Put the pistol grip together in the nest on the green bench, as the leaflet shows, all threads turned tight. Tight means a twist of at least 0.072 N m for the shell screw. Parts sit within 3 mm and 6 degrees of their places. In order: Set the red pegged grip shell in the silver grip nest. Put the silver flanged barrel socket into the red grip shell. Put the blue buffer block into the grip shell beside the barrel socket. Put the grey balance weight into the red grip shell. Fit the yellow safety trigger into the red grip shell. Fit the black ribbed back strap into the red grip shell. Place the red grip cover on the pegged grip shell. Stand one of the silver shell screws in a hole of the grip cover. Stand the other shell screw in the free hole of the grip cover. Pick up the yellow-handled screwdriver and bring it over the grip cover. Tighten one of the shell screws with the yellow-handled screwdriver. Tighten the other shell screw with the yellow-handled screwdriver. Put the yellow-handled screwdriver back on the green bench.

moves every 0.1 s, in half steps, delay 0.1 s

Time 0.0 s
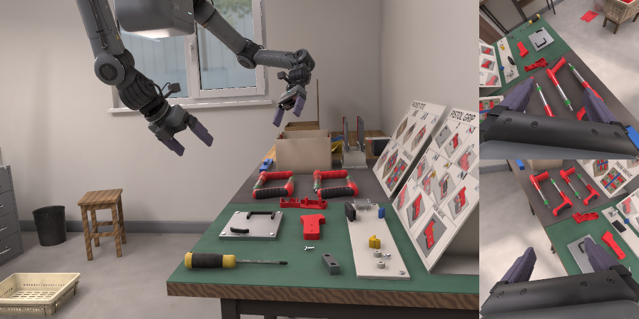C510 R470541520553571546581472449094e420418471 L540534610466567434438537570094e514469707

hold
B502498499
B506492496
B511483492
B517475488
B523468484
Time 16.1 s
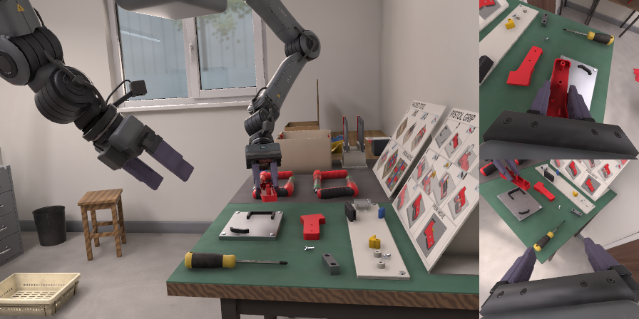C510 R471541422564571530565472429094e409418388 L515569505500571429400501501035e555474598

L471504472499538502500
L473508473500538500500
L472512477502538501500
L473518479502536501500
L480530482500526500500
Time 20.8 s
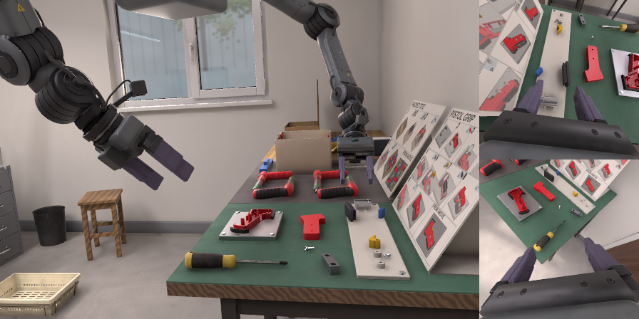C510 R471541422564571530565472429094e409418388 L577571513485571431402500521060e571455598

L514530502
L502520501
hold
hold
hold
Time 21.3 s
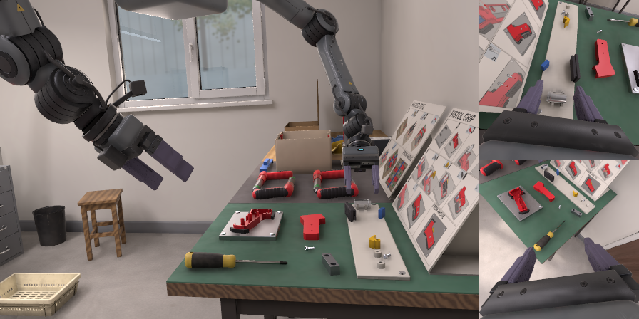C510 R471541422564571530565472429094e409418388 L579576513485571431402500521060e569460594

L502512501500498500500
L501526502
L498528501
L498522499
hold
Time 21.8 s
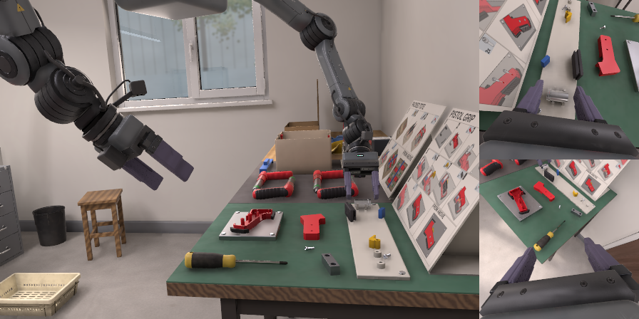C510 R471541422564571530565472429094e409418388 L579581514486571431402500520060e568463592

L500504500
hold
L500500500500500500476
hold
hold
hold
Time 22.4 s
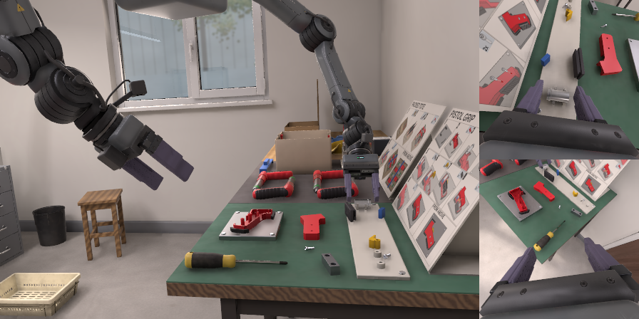C510 R471541422564571530565472429094e409418388 L580582514486571431402500520059e567464591

hold
hold
L500492500
L500480500500500500493
L498458499500500500504
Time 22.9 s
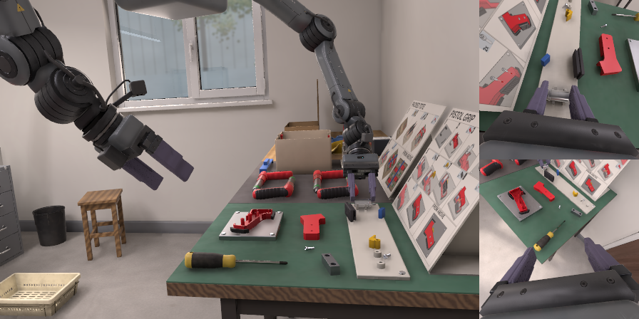C510 R471541422564571530565472429094e409418388 L579581514486571431402500520041e567464592

L490432499
L468428496
L436444491
L410464487
L402478485e495498515
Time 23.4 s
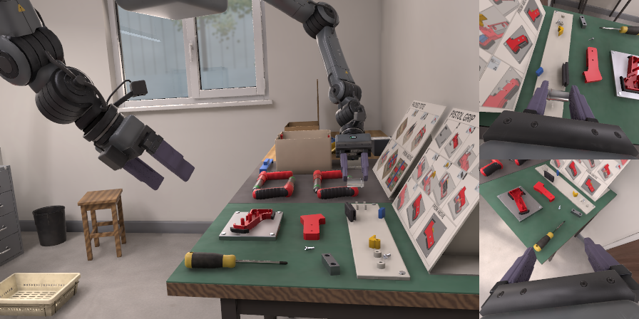C510 R471541422564571530565472429094e409418388 L572566513486571431402500520041e571453601

L402490485e494508507
L402496485e489518501
L400498486e486524498
L402500487e485528493
L402504485
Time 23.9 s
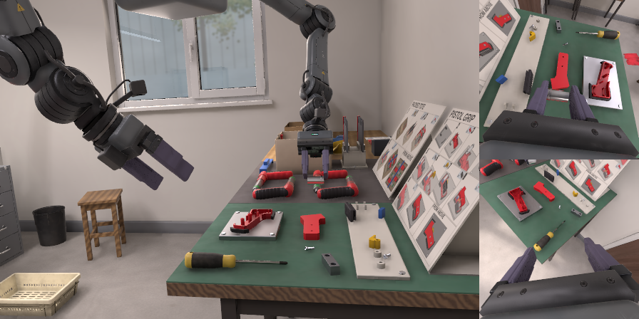C510 R471541422564571530565472429094e409418388 L545563509486571431402500520041e569456603

L402506485498500499500
L403514488
L410524487
L428534489
L456544493
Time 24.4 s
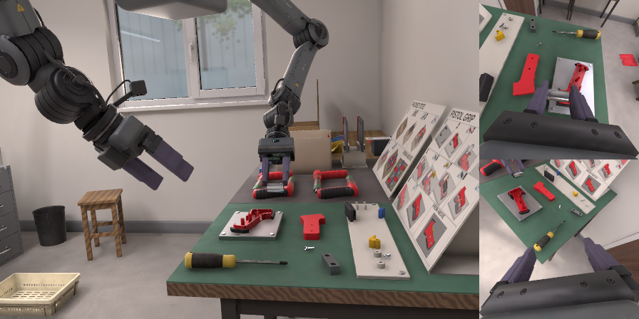C510 R471541422564571530565472429094e409418388 L518567505486570430402500520041e562467599

L482544499
L496532501
L500516500
hold
hold
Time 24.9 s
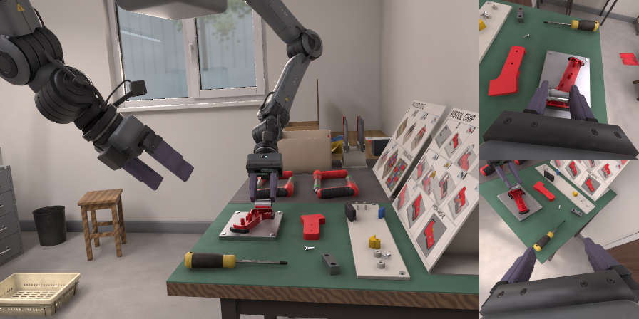C510 R471541422564571530565472429094e409418388 L512576504486570430402500520041e556474595

L502500501
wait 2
L499502502
L499506502
L499508502500502500500
L500508500
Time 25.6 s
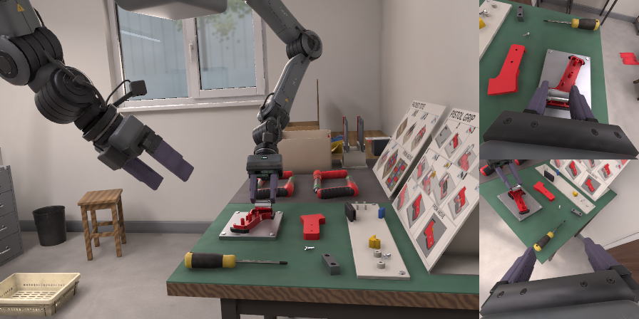C510 R471541422564571530565472429094e409418388 L512577504486570430402500520041e556475595

L500512500
L498516499
L498516499
L500512500
L502508501
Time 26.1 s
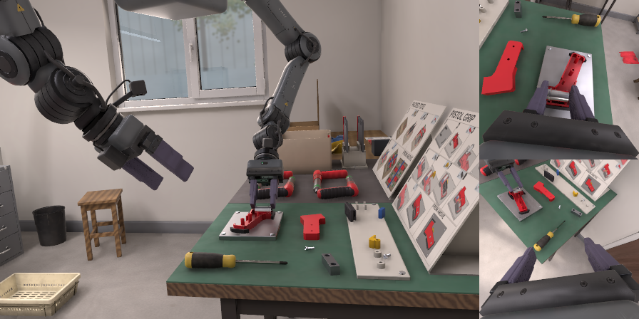C510 R471541422564571530565472429094e409418388 L512581504486570430402500521041e555476593

hold
L502504501501500498500
hold
L500504500501500498510
L500504500501500498508
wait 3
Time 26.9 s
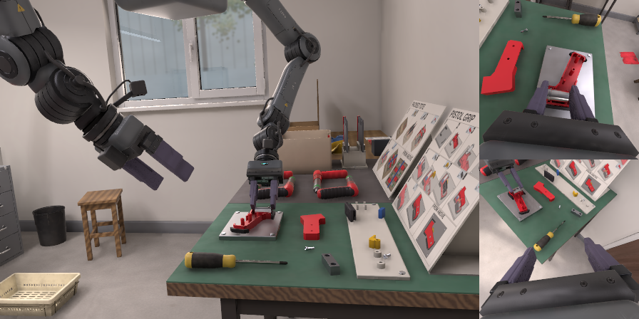C510 R471541422564571530565472429094e409418388 L512581504486570430402501520048e554477593

L500500500
L502496501
L502484501
L504470499500498500500e517482505
L524452497502490501500
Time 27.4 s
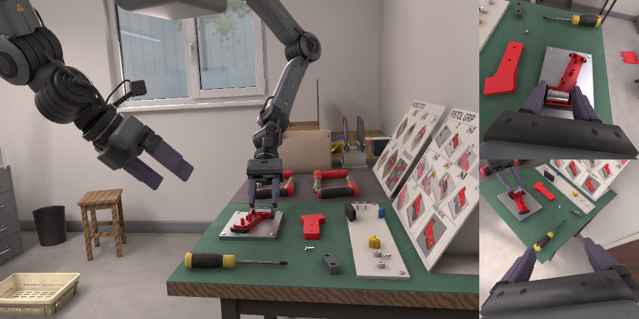C510 R471541422564571530565472429094e409418388 L512579504486570430402501520049e555476594

L546442493504482499500
L568452489506474500500
L580470484506468500500
L584484484504464499500
L586490486506464502491
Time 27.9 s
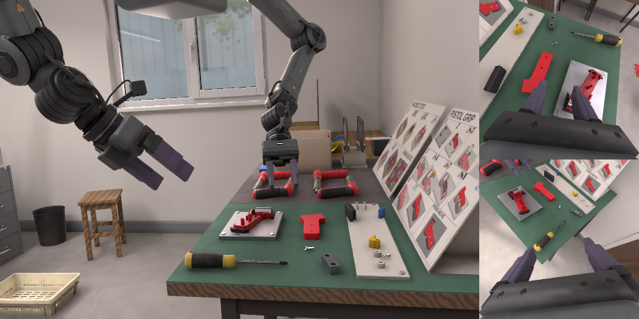C510 R471541422564571530565472429094e409418388 L528567501502574432400501498049e560469599

L587496489506464502500
L588498485506464500500
L584500486506466502500
L583500488506466502500
L585502490506466502500
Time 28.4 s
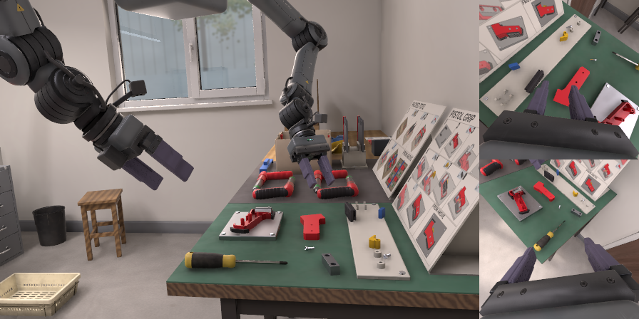C510 R471541422564571530565472429094e409418388 L552566498523577441407500464040e561468598

L583504488505466504500
L583506488505464504500
L583508488505464504500e505506470
L580514491505466504500
L578520490505468504500
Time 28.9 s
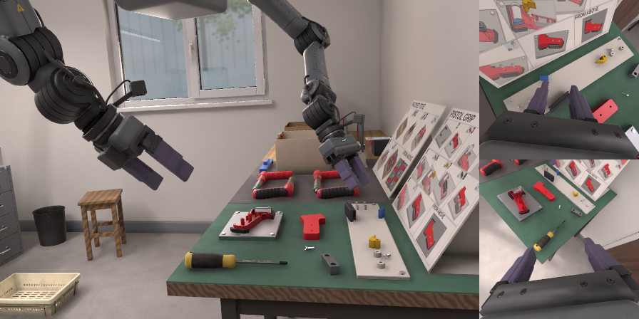C510 R471541422564571530565472429094e409418388 L575568495538581455424500436040e562469593

L561534493505474504500
L542540494503482503500
L520534498
L506522500
L499512502
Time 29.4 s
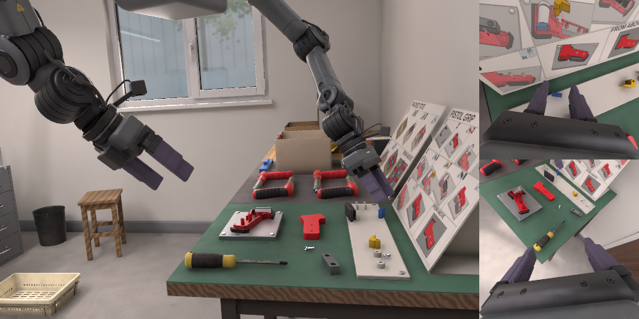C510 R471541422564571530565472429094e409418388 L588577493543583464436500423040e560474583

hold
hold
hold
L499512502
L499524502
L498526499
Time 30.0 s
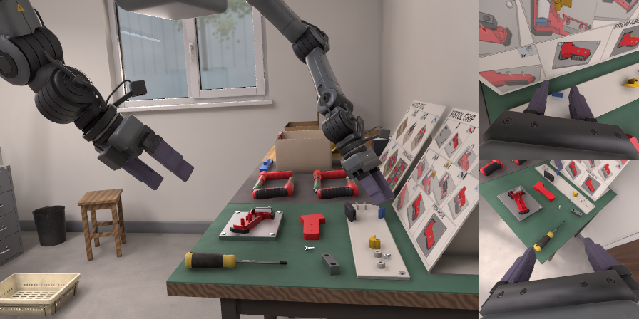C510 R471541422564571530565472429094e409418388 L588579493543583464436500423040e559475582

L499520498
L500510500
hold
hold
L500500500498500499476
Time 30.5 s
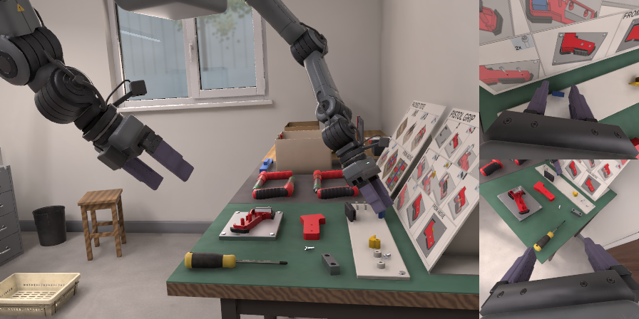C510 R471541422564571530565472429094e409418388 L587583493543583464436500423040e558476580

hold
hold
hold
hold
hold
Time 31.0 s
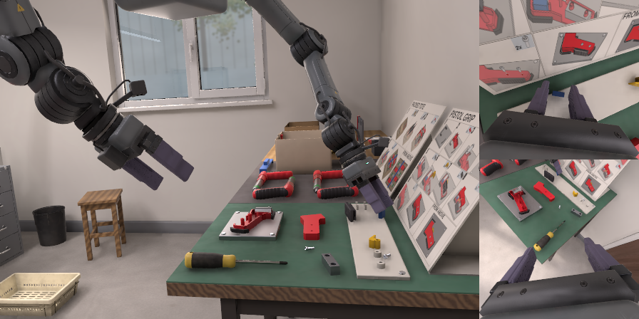C510 R471541422564571530565472429094e409418388 L587583493543583464436500423032e558476580

hold
hold
L500492500500500500494
L500478500
L498456499
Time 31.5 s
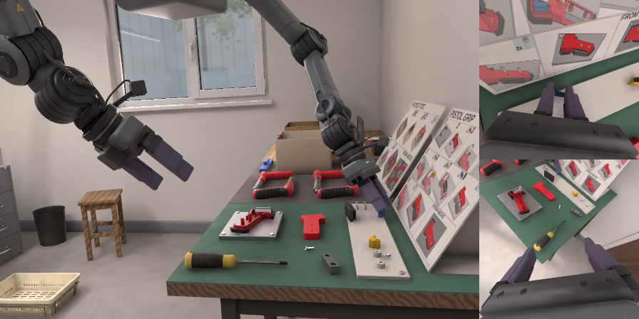C510 R471541422564571530565472429094e409418388 L587582493543583464436500423022e558476580

L491430502
L471424506502494501500
L440440511502488501500
L415460512500484500500
L403476517500484500500
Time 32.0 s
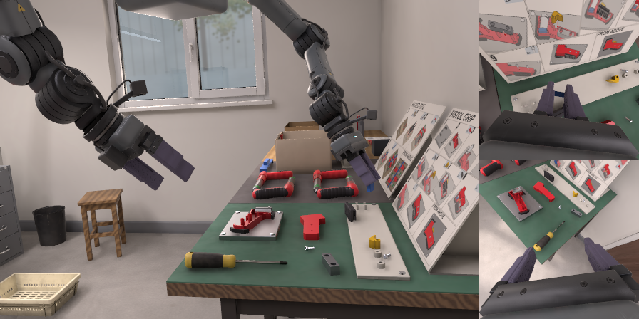C510 R471541422564571530565472429094e409418388 L578565495545583467440500420022e561472589

L401486518500482500500
L401492516500482500500
L399498515500482500500
L401500516501482498500
L401500516501482498500
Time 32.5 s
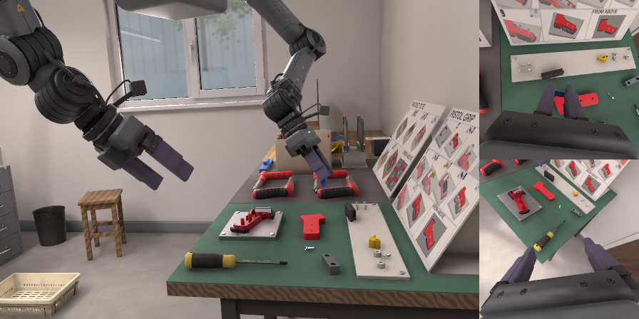C510 R471541422564571530565472429094e409418388 L551562500550583474455500411022e558475588

L403502517500482500500
L401506516502482501500
L401508518502482501500
L401514516500482500500
L407522516500482500500
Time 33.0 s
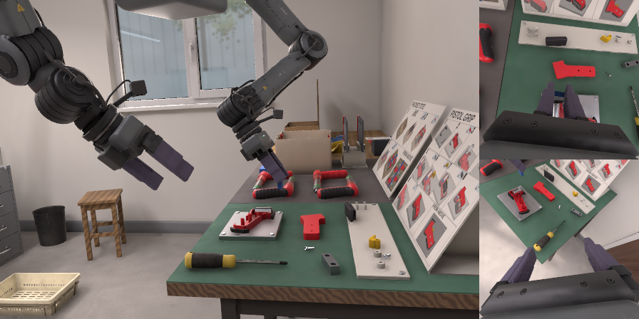C510 R471541422564571530565472429094e409418388 L523563505554583483471500404022e555479568

L423530512502486501500
L447540509502490501500
L473540506
L491530503
L500518500
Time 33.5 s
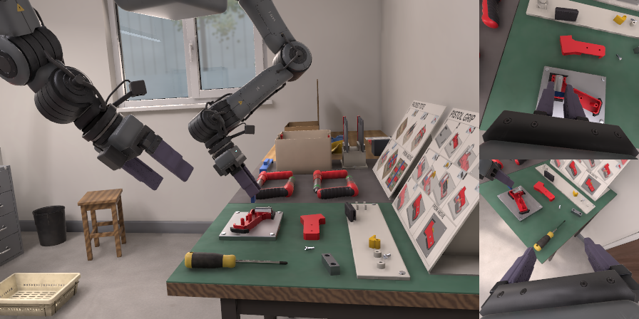C510 R471541422564571530565472429094e409418388 L508572507555583489480501402022e541487560

hold
hold
hold
L500504500498500501500
L498508499
L498514499
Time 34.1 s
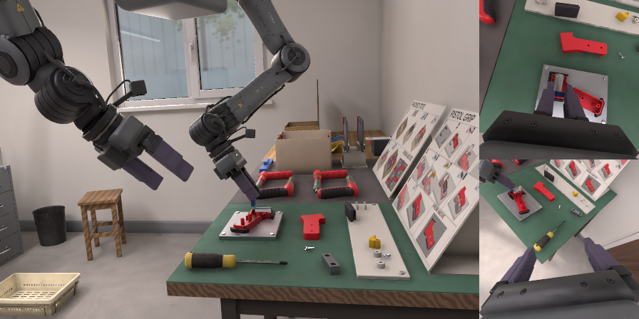C510 R471541422564571530565472429094e409418388 L508575507555583488480499402022e540487561

L498520499
L500522500
L500522500
L500520500
L499516502
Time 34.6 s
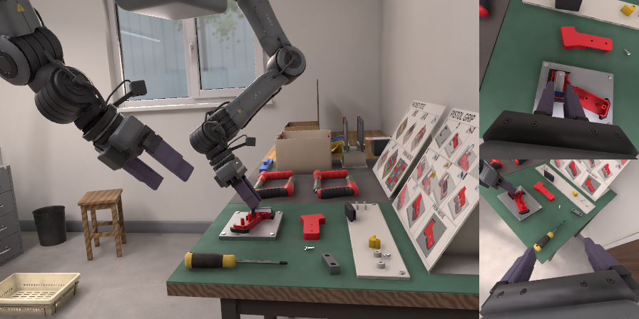C510 R471541422564571530565472429094e409418388 L508580507555583488480499402022e537489561

hold
L502502501500498500500
hold
hold
L500502500500500500510
L500502500500500500509
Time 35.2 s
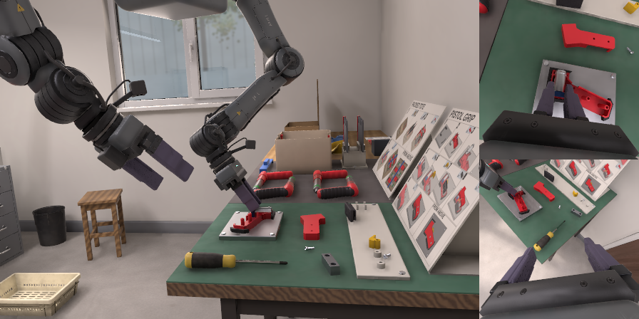C510 R471541422564571530565472429094e409418388 L508581507555583489481499402022e536490562

hold
hold
R508502500500502500484 L502490501
R522504503502506501500 L502474501
R548506508505512504500 L515456505
